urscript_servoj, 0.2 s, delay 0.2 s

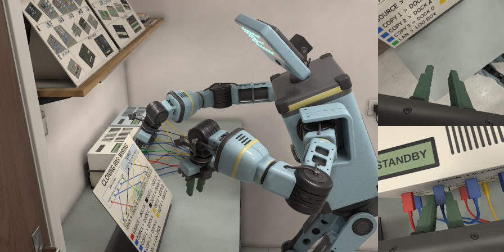R joints 109 4 -86 48 62 -69 50, 732 -60 122, 51 -2 -86, -3 -100 1, 16. L joints 103 81 -62 112 101 -91 -17, 435 405 224, 19 -22 -96, -75 -66 0, 26. Torso joints 441. Base. Camera 290 1566 900, 12 -92 -37, -99 -11 -5
servoj([1.8959, 0.0719, -1.5091, 0.8352, 1.0814, -1.2084, 0.8689]) # right
rq_move(218) # right
servoj([1.8021, 1.4150, -1.0896, 1.9474, 1.7615, -1.5937, -0.2980]) # left
rq_move(194) # left
set_torso([0.441])
set_base([0.000, 0.000, 0.0000])

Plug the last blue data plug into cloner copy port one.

servoj([1.8940, 0.0932, -1.5112, 0.8820, 1.0609, -1.2036, 0.9011]) # right
rq_move(179) # right
set_base([0.000, 0.000, 0.0004])
